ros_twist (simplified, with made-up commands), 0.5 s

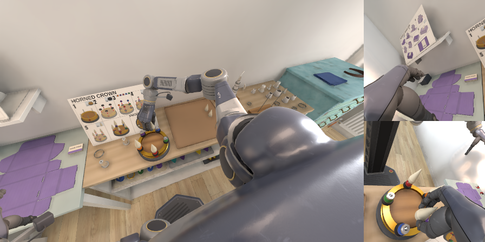R 513 -149 144, 0 1 -100, -55 84 1, 20, tips 15 29 124, 24 64 125, 6 63 125, -10 43 56, -22 41 51. L 400 329 264, 54 17 -83, -79 -24 -57, 96, tips 15 12 123, 21 -106 124, 4 -106 125, -13 -107 122, -28 -104 102. Base. Head -37 52. Camera 94 -46 697, 50 -37 -79, -60 -80 0

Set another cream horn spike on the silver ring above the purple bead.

right_twist: {linear: {x: 0.058, y: 0.100, z: -0.005}, angular: {x: -0.01, y: -0.01, z: 0.56}}
right_gripper: {position: 0.005}
right_thumb: {thumb_x: 0.000, thumb_y: 0.000, thumb_z: 0.000}
right_index: {index_x: 0.000, index_y: 0.000, index_z: 0.000}
right_middle: {middle_x: 0.000, middle_y: 0.000, middle_z: 0.000}
right_ring: {ring_x: 0.000, ring_y: 0.000, ring_z: 0.000}
right_little: {little_x: 0.000, little_y: 0.000, little_z: 0.000}
left_twist: {linear: {x: 0.000, y: 0.001, z: 0.000}, angular: {x: 0.00, y: 0.00, z: 0.00}}
left_gripper: {position: 0.096}
left_thumb: {thumb_x: 0.000, thumb_y: 0.000, thumb_z: 0.000}
left_index: {index_x: 0.000, index_y: 0.000, index_z: 0.000}
left_middle: {middle_x: 0.000, middle_y: 0.000, middle_z: 0.000}
left_ring: {ring_x: 0.000, ring_y: 0.000, ring_z: 0.000}
left_little: {little_x: 0.000, little_y: 0.000, little_z: 0.000}
cmd_vel: {linear: {x: 0.000, y: 0.000}, angular: {z: 0.000}}
head: {pan: 0.00, tilt: 0.00}
